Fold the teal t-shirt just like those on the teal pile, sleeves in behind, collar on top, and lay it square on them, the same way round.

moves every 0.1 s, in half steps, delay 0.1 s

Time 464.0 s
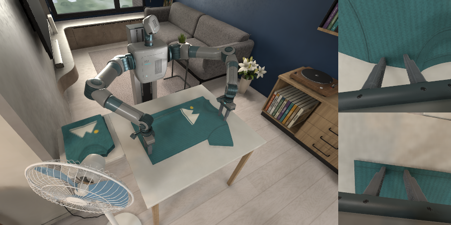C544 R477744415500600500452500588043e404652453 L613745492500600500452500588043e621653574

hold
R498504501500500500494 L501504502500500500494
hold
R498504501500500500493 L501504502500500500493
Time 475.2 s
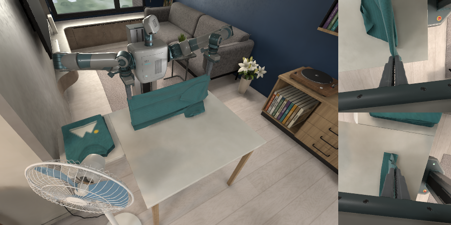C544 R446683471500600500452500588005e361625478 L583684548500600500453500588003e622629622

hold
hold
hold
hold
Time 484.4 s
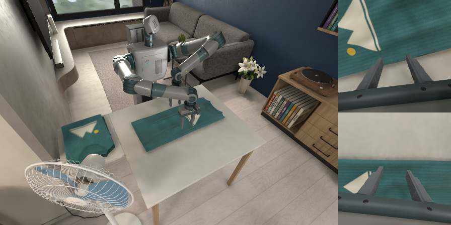C544 R540727453500600500408500461063e455647460 L521727507501600500408501461062e584615545

R522532516500482500500 L466532508499482503500
L480518506
hold
L496500502500500500500
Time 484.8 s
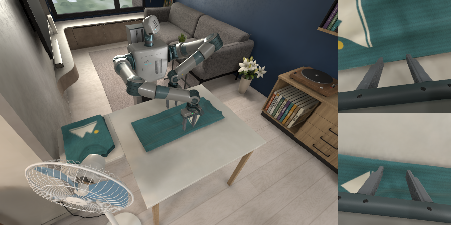C544 R544732455500600500412500452063e460651461 L515732508500600500412500452062e578617539

hold
hold
hold
R500514504 L500514500
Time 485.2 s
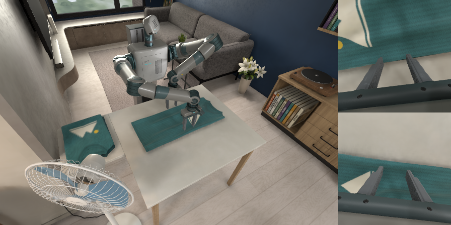C544 R544732455500600500412500452063e460651461 L515732508500600500412500452062e578617539

R499530507 L499530498e494518483
R499542507 L499544498
R500544504 L499544498
R499538503 L500540500
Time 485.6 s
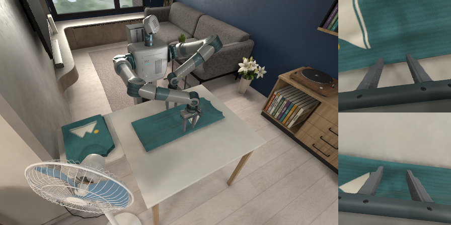C544 R544737456500600500412500452063e460653461 L515737508500600500412500452062e577619537

R499534503 L500534500
R499528503 L498528501
R498522501 L498522501
R498516501 L499516503
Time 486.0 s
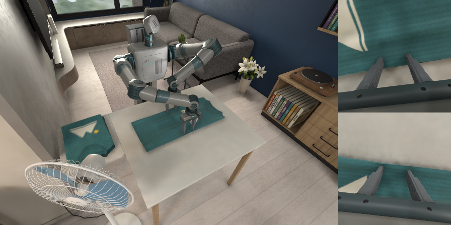C544 R544742456500600500412500452063e461656461 L515743507500600500412500452062e577623534

R498510501 L501512502
hold
hold
L499504503
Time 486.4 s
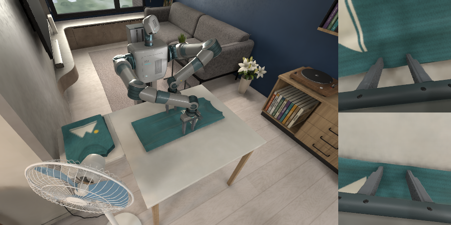C544 R544744456500600500412500452062e461657460 L515744507500600500412500452062e576624533

hold
hold
R498504501500500500493 L499504503500500500493
hold
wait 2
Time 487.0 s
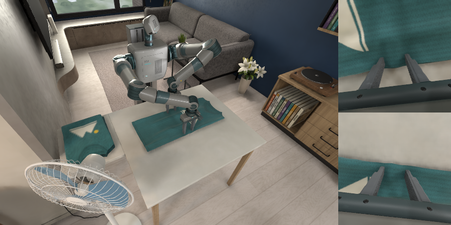C544 R544744456500600500412500452056e461658460 L515744507500600500412500452056e576624533

R499504503500500500493 L499504503500500500493
hold
hold
hold
R499504503501500502492 L499504503500500500492
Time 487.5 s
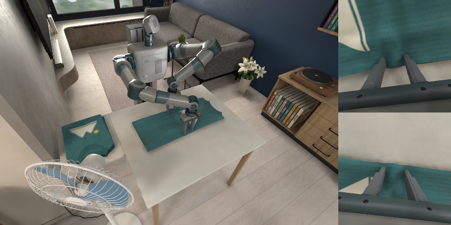C544 R544744456500600500412500452049e461658460 L515744507500600500412500452049e576624533

hold
hold
hold
hold
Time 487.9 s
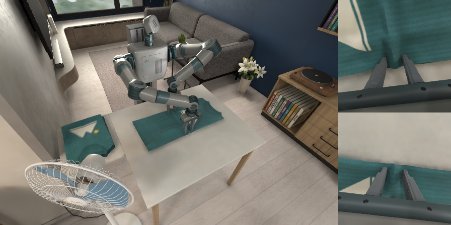C544 R544744456500600500412500452042e461658461 L515744507500600500412500452042e576624533

R498504501500500500493 L499504503500500500492
hold
hold
hold
R498504501500500500493 L499504503501500502493
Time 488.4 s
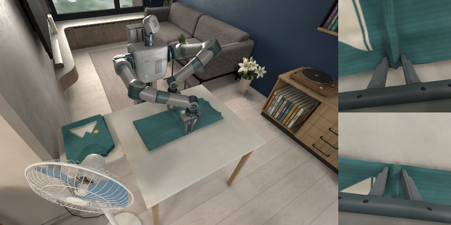C544 R544744456500600500412500452035e461658461 L515744507500600499412500452035e576624533

hold
hold
hold
R498504501500500500492 L498504501500500500492
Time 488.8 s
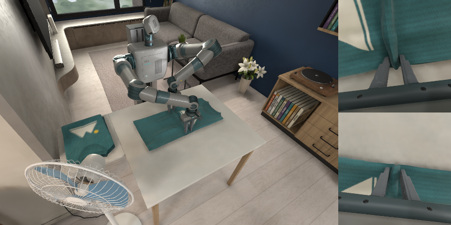C544 R544744456500600500412500452029e461658461 L515744507500600500412500452028e577624534

hold
R499504503500500500492 L500504500500500500492
hold
R499504503502500499492 L501504502502500499493
